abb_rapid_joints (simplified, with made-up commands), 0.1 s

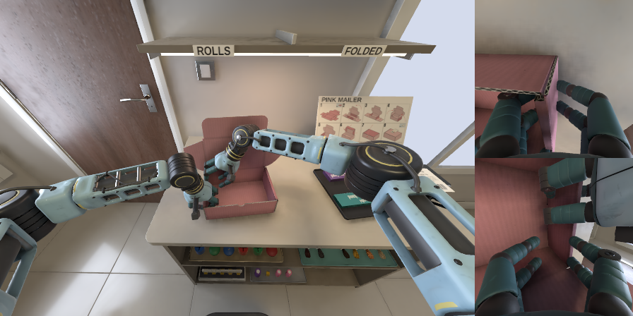R joints 92 12 -100 70 -65 57 132, 526 85 78, -2 52 -86, -13 85 51, 42, tips 19 -28 131, 19 30 131, -19 29 131, -19 -28 131. L joints 75 45 -84 115 68 -79 -14, 457 111 31, 22 -11 -97, -9 99 -13, 4, tips 18 9 126, 19 -11 127, -19 -11 127, -19 9 126. Torso joints 617. Base. Head 0 41. Camera 135 -1 526, 75 0 -66, 0 -100 0
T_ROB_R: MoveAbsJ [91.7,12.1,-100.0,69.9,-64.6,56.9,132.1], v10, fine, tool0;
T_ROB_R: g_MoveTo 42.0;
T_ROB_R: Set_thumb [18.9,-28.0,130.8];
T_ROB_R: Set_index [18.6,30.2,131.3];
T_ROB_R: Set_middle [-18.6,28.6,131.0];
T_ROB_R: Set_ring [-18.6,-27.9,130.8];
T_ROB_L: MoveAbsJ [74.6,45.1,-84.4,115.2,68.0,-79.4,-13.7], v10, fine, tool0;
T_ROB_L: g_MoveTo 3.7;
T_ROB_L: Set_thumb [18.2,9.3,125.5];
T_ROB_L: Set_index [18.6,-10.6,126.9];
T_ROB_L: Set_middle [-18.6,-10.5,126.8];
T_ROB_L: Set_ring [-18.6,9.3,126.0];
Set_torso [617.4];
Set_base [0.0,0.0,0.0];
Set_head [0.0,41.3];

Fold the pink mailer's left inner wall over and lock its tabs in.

T_ROB_R: MoveAbsJ [91.1,11.2,-100.6,68.7,-65.1,56.8,131.7], v50, fine, tool0;
T_ROB_R: g_MoveTo 27.0;
T_ROB_R: Set_thumb [18.9,-28.1,130.8];
T_ROB_R: Set_index [18.6,22.9,131.4];
T_ROB_R: Set_middle [-18.6,26.4,131.0];
T_ROB_R: Set_ring [-18.6,-28.1,131.1];
T_ROB_L: MoveAbsJ [74.2,45.0,-84.8,114.7,67.9,-79.1,-14.1], v40, fine, tool0;
T_ROB_L: g_MoveTo 8.1;
T_ROB_L: Set_thumb [18.1,12.4,125.6];
T_ROB_L: Set_index [18.6,-13.7,126.9];
T_ROB_L: Set_middle [-18.6,-13.6,126.8];
T_ROB_L: Set_ring [-18.6,12.4,126.0];
Set_torso [616.5];
Set_base [0.0,0.1,0.0];
Set_head [0.2,41.3];
